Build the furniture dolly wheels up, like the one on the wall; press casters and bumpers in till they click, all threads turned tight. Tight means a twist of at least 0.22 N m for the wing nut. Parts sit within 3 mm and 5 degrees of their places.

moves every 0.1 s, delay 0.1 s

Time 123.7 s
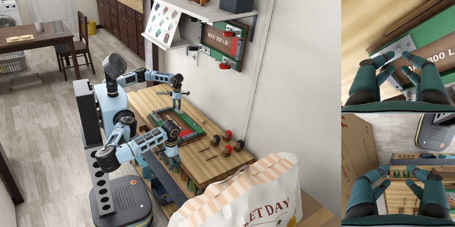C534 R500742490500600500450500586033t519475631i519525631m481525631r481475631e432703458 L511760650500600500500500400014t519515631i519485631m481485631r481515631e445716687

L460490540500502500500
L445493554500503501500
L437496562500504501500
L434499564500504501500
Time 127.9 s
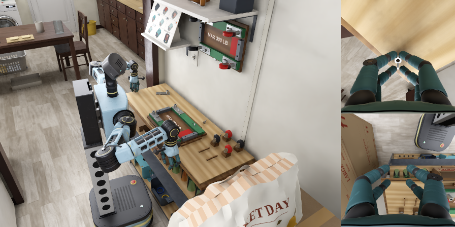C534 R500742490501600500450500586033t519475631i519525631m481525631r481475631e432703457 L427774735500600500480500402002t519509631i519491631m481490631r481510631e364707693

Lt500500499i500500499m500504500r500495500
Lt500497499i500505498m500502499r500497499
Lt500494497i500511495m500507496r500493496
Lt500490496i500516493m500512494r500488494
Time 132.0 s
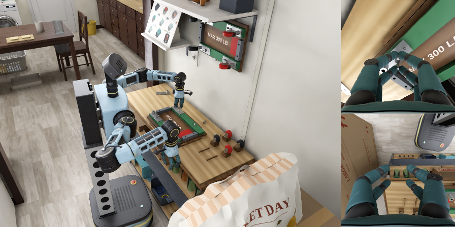C534 R500742490500600500450500586033t519475631i519525631m481525631r481475631e432704458 L516758650500600500473500404000t519507631i519492631m481493630r481508631e448715684

hold
L498499501
hold
hold
L498499501
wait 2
L499500501
L499502501
L499503501
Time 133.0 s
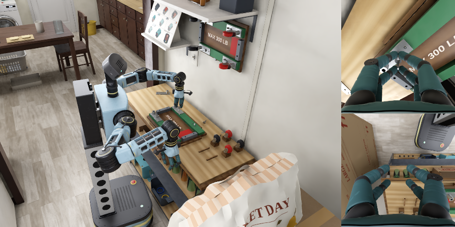C534 R500742490500600500450500586033t519475631i519525631m481525631r481475631e432704458 L516758650500600500473500404000t519507631i519492631m481493630r481508630e448715684

L498504502
L498504502
L498505501
L499505500
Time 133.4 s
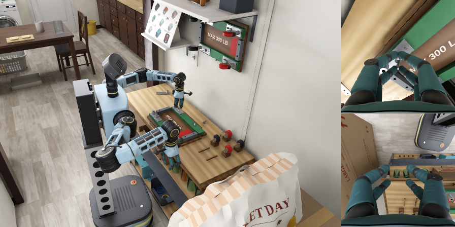C534 R500742490500600500450500586033t519475631i519525631m481525631r481475631e432704458 L516759650500600500474500404000t519507631i519492631m481493630r481508630e448715684

L499505500
L499505500
L499506500
L499507501t500492496i500512494m500510495r500490495
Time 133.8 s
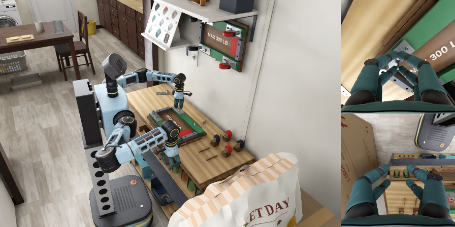C534 R500742489500600500450500586033t519475631i519525631m481525631r481475631e432704458 L516760650500600500474500404000t519507631i519492631m481493630r481508630e448716684

L499500501t500491496i500514493m500512494r500488494
hold
Lr500489495
hold
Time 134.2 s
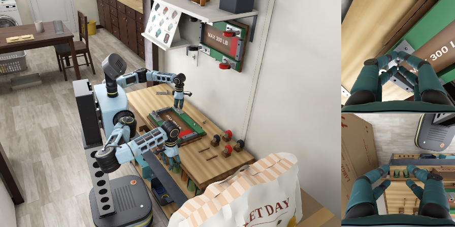C534 R500742489500600500450500586033t519475631i519525631m481525631r481475631e432704457 L516760650501600500473500404000t519507630i519492631m481493630r481507630e448716684

hold
hold
L499498500t499493497i500512494m500510495r500491496
L499496500t499494498i500510496m500508497r500493497
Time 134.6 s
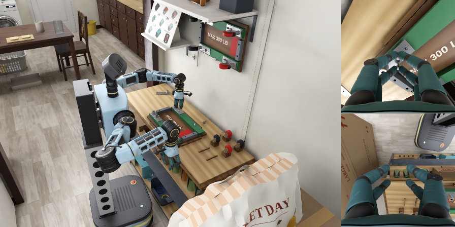C534 R500742490500600500450500586033t519475631i519525631m481525631r481475631e432704458 L516760650500600500473500404000t519507631i519492631m481493630r481507630e448716684

hold
hold
hold
hold
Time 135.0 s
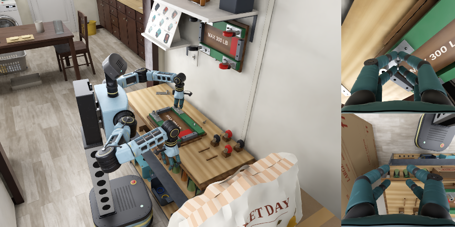C534 R500742490500600500450500586033t519475631i519525631m481525631r481475631e432704458 L516760650500600500473500404000t518507631i519492631m481493630r481508630e448715684

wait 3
L499501500
L499502500
L499504500
L499504501
L499505501
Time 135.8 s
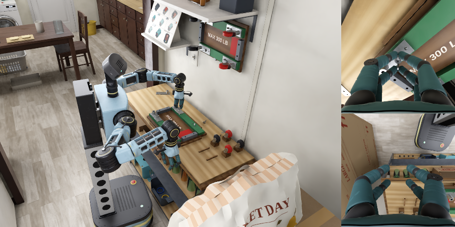C534 R500742490500600500450500586033t519475631i519525631m481525631r481475631e432704458 L516760650500600500473500404000t518507631i519492631m481493630r481508630e448716684

L499505501
L499505501
L499505500
hold
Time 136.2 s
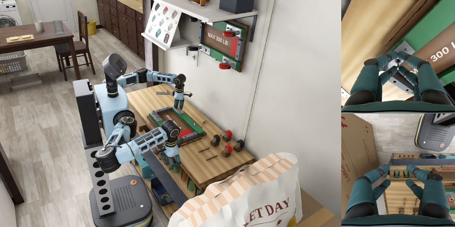C534 R500742490500600500450500586033t519475631i519525631m481525631r481475631e432704458 L516762650500600500473500404000t518507631i519492631m481493630r481508630e448716684

hold
Lt500493497i500511495m500509495r500491496
Li500512495m500510495
Lt500492497i500513494m500511495r500489496
Lt500491496i500515493m500512494r500488495
L499500501500509500500
L499500501500524500500
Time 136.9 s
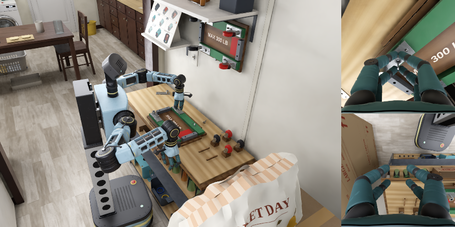C534 R500742490500600500450500586033t519475631i519525631m481525631r481475631e432704458 L516763650501600500473500404000t518507631i519492631m481493630r481507631e448717684

L499500501500539500500r500488494
L499500501500548500500
L499500501500550500500t500494498i500511496m500508497r500492497
L499500501500546500500t500493497i500512495m500509496r500491496
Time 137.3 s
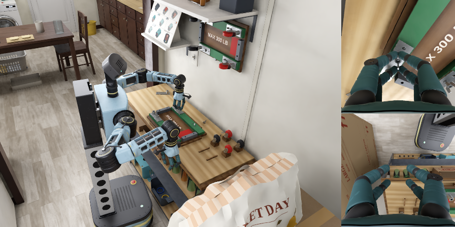C534 R500742490500600500450500586033t519475631i519525631m481525631r481475631e432704458 L516763650501600500443500418000t518507631i519492631m481493630r481507631e447716684

L499500501500540500500t500492497i500514494m500511495r500489495
L499500501500534500500t500493497i500513494m500509495r500490495
L499500501500528500500t500494497i500511495m500508496r500492496
L499500501500523500500
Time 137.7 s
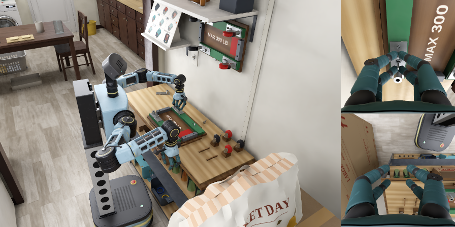C534 R500742490500600500450500586033t519475631i519525631m481525631r481475631e432704458 L516763650501600499412500453000t519507631i519492631m481493630r481508631e447716685

L499500501500517500500t500494498
hold
hold
hold
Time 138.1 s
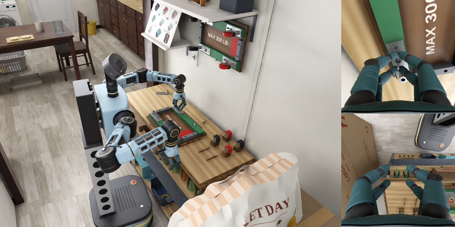C534 R500742489500600500450500586033t519475631i519525631m481525631r481475631e432704458 L516763650500600499404500474000t519507631i519492631m481493630r481508631e447716685

hold
Lt500495498i500508496m500506497r500493497
Lt500498499i500503499m500502499r500498499
Lt500501500i500499500m500499500r500501500
Lt500503500i500497500m500497500r500503500
Lt500505500i500495500m500495500r500505500
Lt500508499i500493499m500493500r500507500
Lt500506500i500495500m500495501r500504501
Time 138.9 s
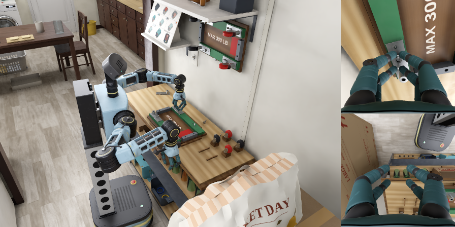C534 R500742490500600500450500586033t519475631i519525631m481525631r481475631e432704458 L516763650500600499403500474005t519510631i519489632m481490630r481511631e447716685

Lt500503500i500498500r500502500
L499498500
L499491500
L498483501t500506500i500494500m500494500r500506500
